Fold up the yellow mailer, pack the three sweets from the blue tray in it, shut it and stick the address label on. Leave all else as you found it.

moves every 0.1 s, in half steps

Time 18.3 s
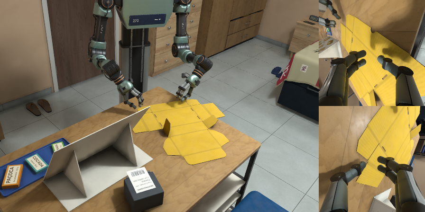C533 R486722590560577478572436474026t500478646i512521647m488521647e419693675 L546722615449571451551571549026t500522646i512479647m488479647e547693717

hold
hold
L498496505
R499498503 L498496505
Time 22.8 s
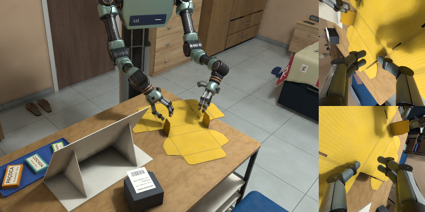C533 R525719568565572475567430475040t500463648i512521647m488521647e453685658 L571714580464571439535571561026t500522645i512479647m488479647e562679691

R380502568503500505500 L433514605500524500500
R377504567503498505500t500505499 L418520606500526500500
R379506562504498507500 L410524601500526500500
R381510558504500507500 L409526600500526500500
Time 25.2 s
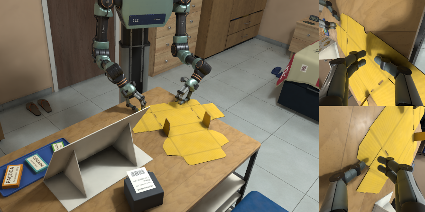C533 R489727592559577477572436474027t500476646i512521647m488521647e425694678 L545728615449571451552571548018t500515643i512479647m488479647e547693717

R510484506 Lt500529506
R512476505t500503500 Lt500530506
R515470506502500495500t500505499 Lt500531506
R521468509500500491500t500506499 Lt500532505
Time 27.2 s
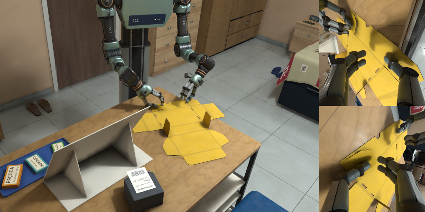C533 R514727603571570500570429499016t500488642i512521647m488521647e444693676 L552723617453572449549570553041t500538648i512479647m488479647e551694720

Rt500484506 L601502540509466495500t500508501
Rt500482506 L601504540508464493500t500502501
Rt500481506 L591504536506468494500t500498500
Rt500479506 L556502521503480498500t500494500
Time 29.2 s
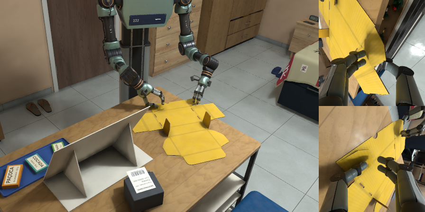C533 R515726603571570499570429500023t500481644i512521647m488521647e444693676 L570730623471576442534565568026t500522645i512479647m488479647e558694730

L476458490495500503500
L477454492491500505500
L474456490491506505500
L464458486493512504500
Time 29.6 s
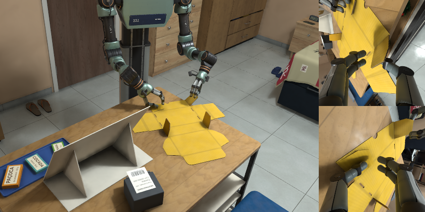C533 R515726603571570499570429500023t500481644i512521647m488521647e444693676 L564720621467572439534570563027t500523646i512479647m488479647e556694729

L458468482495520503500
L451476479498526501500t500498500
Rt500471505 L447490479500530500500
L447504479500532500500
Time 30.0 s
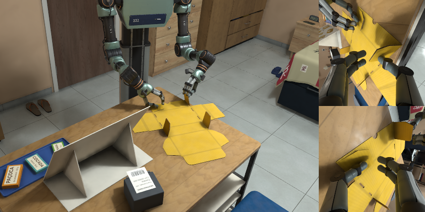C533 R515726603571570499570429500023t500481644i512521647m488521647e444693676 L553716617455571446545571554026t500523646i512479647m488479647e552694722

L452520481500526500500
L461530483500518500500
L476538490500510500500
R496518500 L491540496
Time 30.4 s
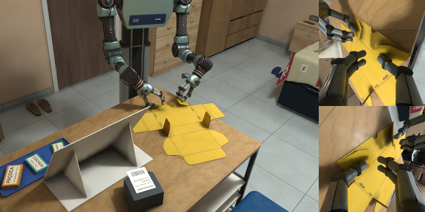C533 R515726603571570499570429500023t500481644i512521647m488521647e444693676 L546723614448570451552571548025t500521645i512479647m488479647e547693716

R502496495 L497514499501502497500
R508474486 L500482500500502496500
R522462474500490504500 L505466502499504489500t500501500
R533462465498480508500t500486501 L511464507499508482500
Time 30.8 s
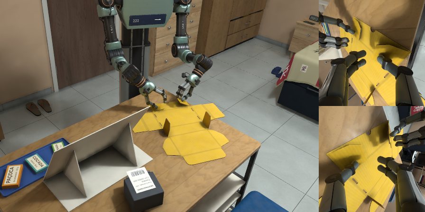C533 R517721600570572502572430501044t500459649i512521647m488521647e447692672 L546721615450572452555569547025t500521645i512479647m488479647e546693715

R550468458496470509500t500497500 L521468513497510474500
R561480461497466511500t500507500 L527478519496512472500t500501500
R568496466497470511500t500515499 L524488518496510477500
R568514473497476511500t500519498 L519496512496510481500
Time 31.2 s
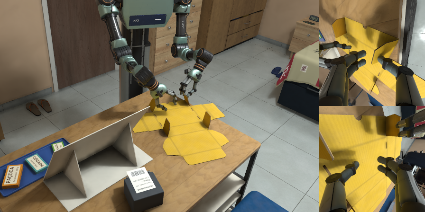C533 R532718591561577517575437521040t500464648i512521647m488521647e460680654 L552716618462580453572558540026t500522646i512479647m488479647e546693715

R561524477497482511500t500516497 L515500510499512482500
R552524482496484509500t500511498 L512504509499514482500
R536528491 L512508509498518480500
R518530499499496503500 L512512509499520478500
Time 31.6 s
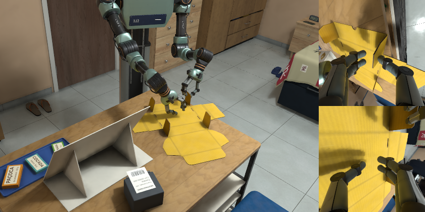C533 R542725587555581522575441529026t500477646i512521647m488521647e469667643 L556718619468584457583547529026t500522646i512479647m488479647e546693715

R506530503t500501499 L508512507498518480500
R502526503 L505512504498514485500
R499518503t500499500 L504508502500508491500
R498512505
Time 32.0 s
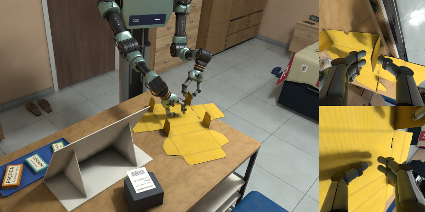C533 R542728587555581521575441530020t500483643i512521647m488521647e470664641 L557720620472587459590539521026t500522646i512479647m488479647e544693715

Rt500493503
Rt500491503
Rt500490504
Rt500489504
Rt500488504
Rt500487504
Rt500486505 L501500502
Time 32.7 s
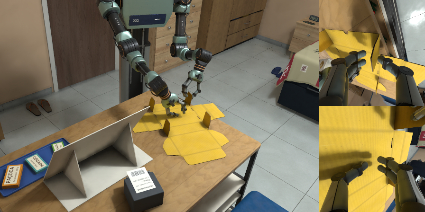C533 R542728587554581521575442530021t500483644i512521647m488521647e470664641 L557720620472587459590539522026t500522646i512479647m488479647e545693715

Rt500485505
hold
Rt500484504
Rt500484504 Lt500495500i500506500m500506500
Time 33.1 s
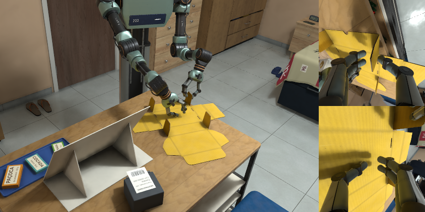C533 R542727587555581521575441530022t500481645i512521647m488521647e470664641 L557720620472587458590539522026t500522646i512479647m488479647e545693715

Rt500483504
L500498500t500495500
Rt500482504 Lt500495500i500506500m500506500
Rt500482504 Lt500495500i500506500m500506500
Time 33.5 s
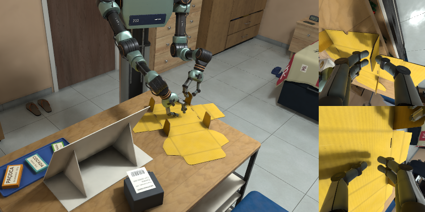C533 R543727587555581521575441530023t500481645i512521647m488521647e470664641 L557720620472587459590539522014t500517646i512485647m488485647e545693715

Rt500481504 Lt500495500i500506500m500506500
Rt500481504 Lt500495500i500506500m500506500
Rt500481504 Lt500495500i500506500m500506500
Rt500481504 Lt500495500i500506500m500506500
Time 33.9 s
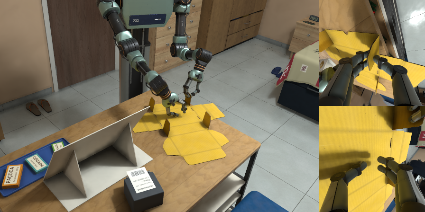C533 R543727587555581521575441530024t500480645i512521647m488521647e470664641 L557720620472587458590539522002t500511646i512492647m488492647e545693715

Lt500497499i500503499m500503499
Lt500492496i500506497m500506497
Lt500487493i500510494m500510494
L502500495508502502500t500485492i500511494m500511494
R498518504 L505496488520502507500t500485493i500512495m500512495
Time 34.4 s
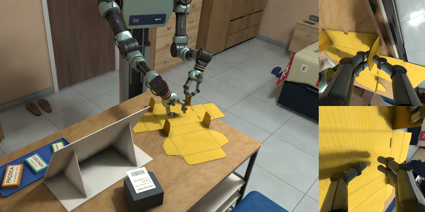C533 R543727587555581521575441530024t500480645i512521647m488521647e470664641 L557720620472588461590539522000t500509645i512494646m488494646e545692713

R498520504t500481503 L508494482526500510500
R496522505 L509494479530500513500i500512495
L510496476533500514500
L513498470537500516500
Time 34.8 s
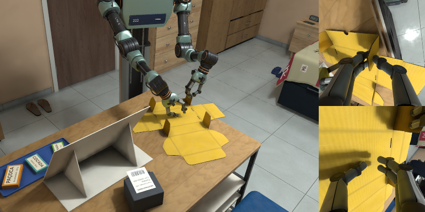C533 R543727587555581521575441530024t500480644i512521647m488521647e470663640 L558719617464591481586541531000t500509645i512494647m488494647e552686699

L515500462536500514500
R496520505 L518504458526500510500
L518510458512500505500
Rt500481505 L516518459499500498500
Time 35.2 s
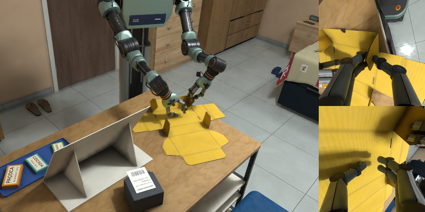C533 R543727587555581521575441530024t500480644i512521647m488521647e470663640 L561719610456590499583541538000t500508644i512493647m488493647e559674684

L513524463488498495500t500488494m500513493
L512530468482498492500t500489495i500514493m500514493
L512536473479500491500
L510540476477500492500t500491497i500515493m500516492
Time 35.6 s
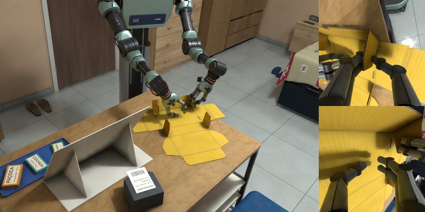C533 R543727587555581521575441530024t500480644i512521647m488521647e470663640 L564724603460591490585541534000t500506643i512492647m488492648e560673683

L507536484482500492500
hold
hold
L501508497497498499500
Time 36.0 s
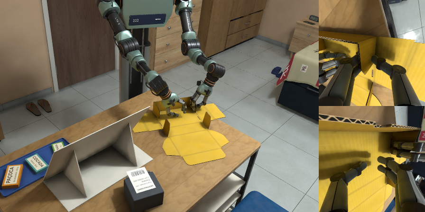C533 R543727587555581521575441530024t500480644i512521647m488521647e470663640 L565727602463591484586540531000t500506643i512492647m488492648e559676685

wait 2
Lt500492497
Lt500496498i500507497m500508496
L502506495t500501500i500500501m500499500
Lt500502500i500498500m500498500
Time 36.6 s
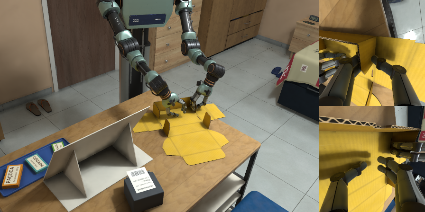C533 R543727587555581521575441530024t500480644i512521647m488521647e470663640 L565728601463591483586541532000t500506643i512492647m488491648e559676686

L503504494t500503501i500497500m500498500
L502502495t500504500i500497499m500497499
L503496494t500510501i500491499m500490499
R497522506t500480505 L510488476494500497500t500512501i500489499m500489499
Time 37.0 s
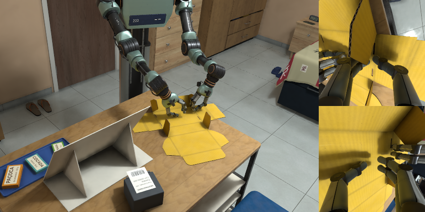C533 R543727587555581521575441530023t500480644i512521647m488521647e470664640 L565728600463591482586541532007t500511644i512488647m488487648e559675685

R497524506 L519480457488500495500
R497526506 L522476446485500494500t500506501i500495500
R497528506t500479505 L524476445485500494500m500499500
Rt500478505 L524482445483500494500
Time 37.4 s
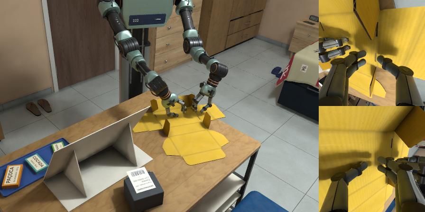C533 R542728587555581521575442530021t500482644i512521647m488521647e470663640 L569723589467590473587540527025t500521645i512479646m488479647e562669679

R499528507t500477505 L522488446483500494500
Rt500476505 L522494446483500494500
Rt500475505 L521496447483500494500
L521500447482500492500
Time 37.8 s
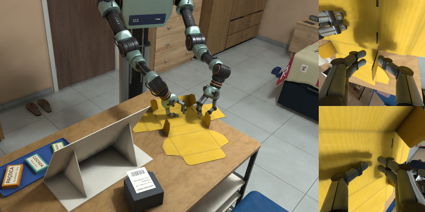C533 R542728587554581521575442530020t500483643i512521647m488521647e470662639 L574721578471588462589539522025t500522645i512479646m488479647e564662674

Rt500474506 L520500450483500494500
Rt500473506 L513500470491500496500
hold
Rt500472506
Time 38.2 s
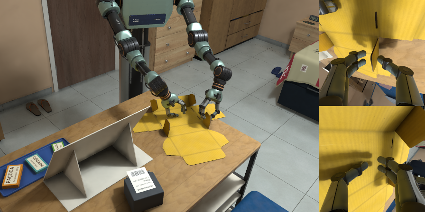C533 R542728587554581521576442530020t500483643i512521647m488521647e470663640 L576720571474585455591538519025t500522645i512479646m488479647e566655670

hold
Rt500471506
Rt500471505
Rt500470505 L501504497
L502504496
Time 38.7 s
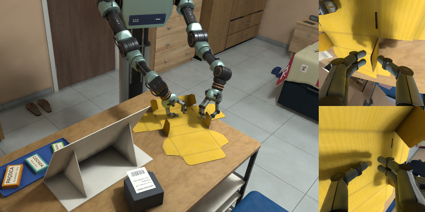C533 R542728587554581521575442530021t500482643i512521647m488521647e470662640 L576720571474585455591538519025t500522645i512479646m488479647e565655670

hold
Rt500470505
hold
hold
L503502494t500495500i500505500m500506499
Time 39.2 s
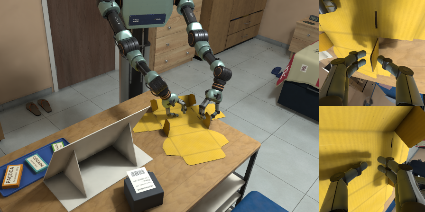C533 R543728587555581521575442530022t500481643i512521647m488521647e470662639 L576721571474585455591538519025t500522645i512479646m488479647e566654670

L504502491500502500500
L503502494i500505500m500506500
L502502496t500495500i500505500m500505500
Li500505500m500505500
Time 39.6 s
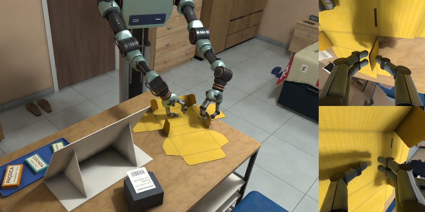C533 R543728587555581521575442530022t500481643i512521647m488521647e470662639 L577721570473585455591538518015t500516645i512484647m488485647e567650667

Lt500495500i500505500m500505500
Lt500495500i500505500m500505500
Lt500495500i500505500m500505500
Rt500470506 Lt500495500i500505500m500505500
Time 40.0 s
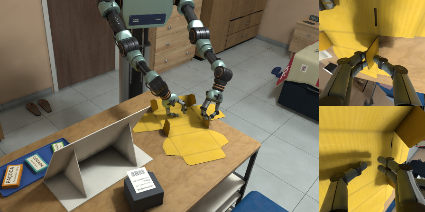C533 R543728587555581521575442530022t500481643i512521647m488521647e470662640 L577721570473585455591538518004t500511646i512490647m488491647e567649667

Lt500497500i500505500m500505500
Lt500497499i500502499m500502499
Rt500470505 L502504499498500501500t500492496i500506497m500506497
L500502500495500498500t500486493i500509495m500510495
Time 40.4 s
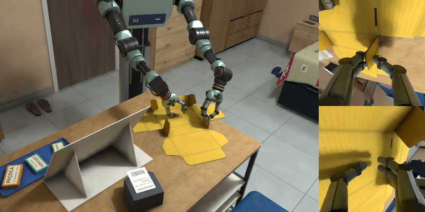C533 R543727587555581521575442530023t500481644i512521647m488521647e470662639 L577721570473585454591538518000t500509646i512492647m488493647e567650668

L498498508488500495500t500485492i500511495m500511494
L493496513485500494500t500485493i500511495m500512495
L494496515485500494500m500511495
L492496518485500494500
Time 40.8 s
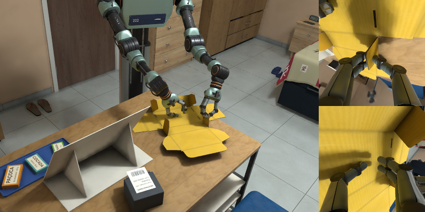C533 R543728587554581521576442530023t500481644i512521647m488521647e470662640 L576719572478581445593535514000t500509645i512493646m488493646e563666677

L490496526484500495500
L486500533490502499500
L486504536501502502500
L486508533510500506500
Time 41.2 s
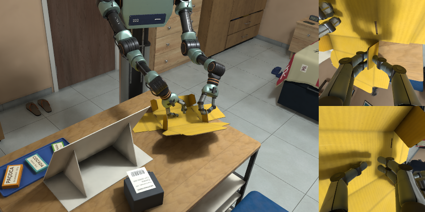C533 R543728587554581521576442530023t500481644i512521647m488521647e470662640 L574718577479577440593534511000t500509645i512493646m488493646e559676686

L486512533517500506500
L488518532523502508500
L489524529525502511500
L490528526525500511500
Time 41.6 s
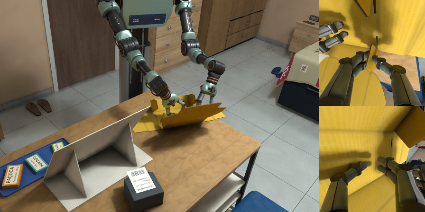C533 R543728587554581521575442530023t500481644i512521647m488521647e470662639 L571720584474584452591537516000t500507644i512492647m488492647e559677687

L490532526524500510500
L492536523523500508500t500489495i500513494m500513494
L493538520520500507500
L494532515515502506500
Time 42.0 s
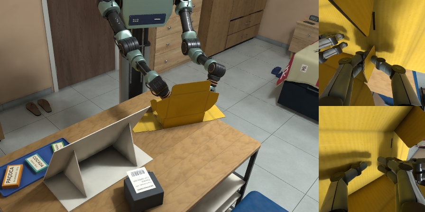C533 R543728587555581521575442530023t500481644i512521647m488521647e470662639 L570725589471588463590539522000t500505643i512491648m488491647e559675685

Lt500491496i500515492m500515493
hold
L501510502504500502500
hold
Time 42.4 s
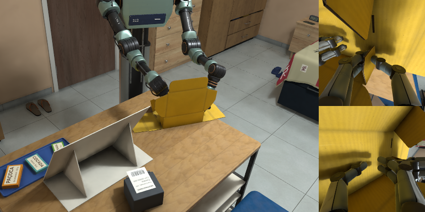C533 R543728587555581521575442530023t500481644i512521647m488521647e470662639 L569726589470588464589539522000t500505643i512491647m488491647e560674684

hold
R491492505499502503500 L501514502
R485456502498504505500 L501518502
R469430494498504505500t500477503 L499516503t500493497i500516492
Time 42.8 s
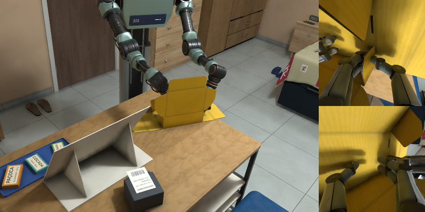C533 R541723587553583520577444529043t500461649i512521647m488521647e470666643 L570727589469588464589540522000t500504642i512490647m488491647e560675685

R443418489500502500500t500498500 L498514501
R412418483502500496500t500519498
R395436477505500493500t500523497
R388456469507502492500t500518497 Lt500494499i500517492m500516493
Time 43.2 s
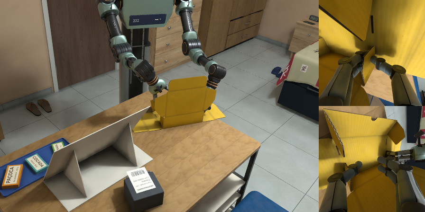C533 R522706582555581519576441528032t500472647i512521647m488521647e460672643 L570727589469588464589540522000t500504642i512491647m488491647e560675684

R388488464513506490500t500509498
R405512466518516492500t500504499
R436526476531530498500
R469528490541540504500
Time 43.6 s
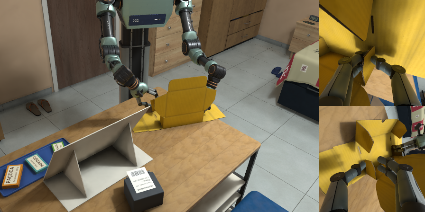C533 R506707577561576523576436510026t500477646i512521647m488521647e445673638 L570727589470588464589539522000t500505643i512491647m488491647e560675685

R488528495545546507500
R496528498544548509500
R500528500544548509500
R498526501544546509500 Lt500495499i500518491
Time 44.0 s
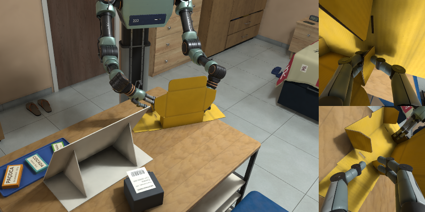C533 R504714576566570526573447457026t500478646i512521647m488521647e442673637 L570727589469588464589540522000t500505643i512491647m488491647e560675684

R498528501544546509500
R500528500544546509500
R500528500544548509500
R498526501542546509500
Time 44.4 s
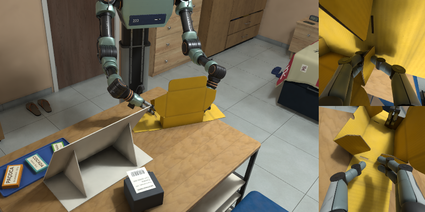C533 R504720576571566525554473420026t500478646i512521647m488521647e441673638 L570727589469588464589540522000t500505643i512491647m488491647e560675684

R498526501542546509500
R500522500539540508500
R501512502521522504500
R501504502505508502500
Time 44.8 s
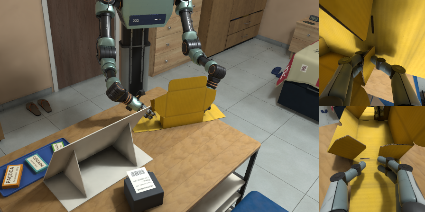C533 R504724576573564522534493406026t500478646i512521647m488521647e440675639 L570727589469588464589540522000t500505643i512491647m488491647e560675684

Li500518490m500517492
hold
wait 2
R502500496
hold
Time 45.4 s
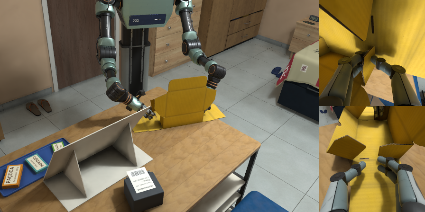C533 R504724576574564522534493406026t500478646i512521647m488521647e440675639 L570727589470588464589540522000t500505643i512491647m488491647e560675684

R503500498
hold
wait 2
Rt500497501i500504501m500504501
Rt500478503i500522503m500522503 Li500519490
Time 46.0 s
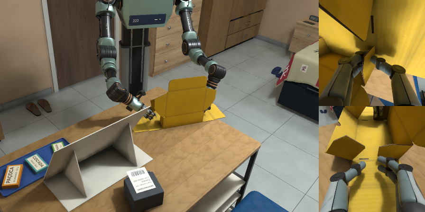C533 R504724576574564522534493406029t500476646i512522647m488522647e440675639 L570727589469588464589540522000t500505643i512491647m488491647e560675684

Rt500450498i500552498m500552498
R500500500t500435486i500566488m500566488
Rt500441478i500555484m500555484
Rt500464481i500538481m500538481
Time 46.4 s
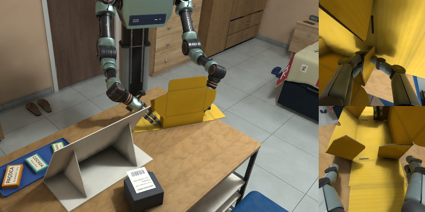C533 R504724576574564522534493406126t500415638i512583641m488583641e440675639 L570727589469588464589540522000t500505643i512491647m488491647e560675684

Rt500483488i500519487m500519487
R500500500
hold
Rt500499498
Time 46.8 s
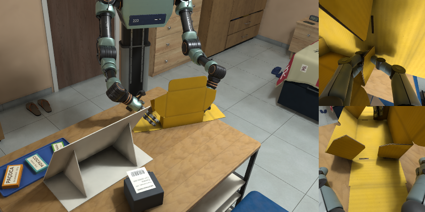C533 R504724576574564522534493406126t500398626i512602629m488602629e440675639 L570727589469588464589540522000t500505643i512491647m488491647e560675684

R516516505501498497500
R534534508499498494500
R544532512499500494500
R545518514 Lm500518491
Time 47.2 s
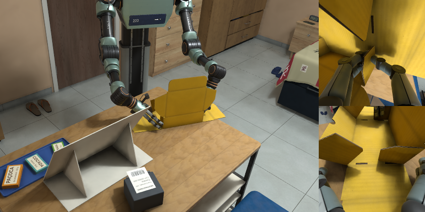C533 R511729578576561522534492406126t500398626i512601629m488601629e444673638 L570727589469588464589540522000t500505643i512491647m488491647e560675684

R542510513499502498500
R540506514
R526504510
hold
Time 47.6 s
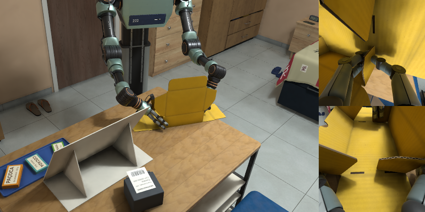C533 R517731579577561520532491406126t500398625i512603628m488601629e448674640 L570727589470588464589539522000t500505643i512491647m488492646e560675684

R508500507498498501500
R508498507
hold
Rm500497502
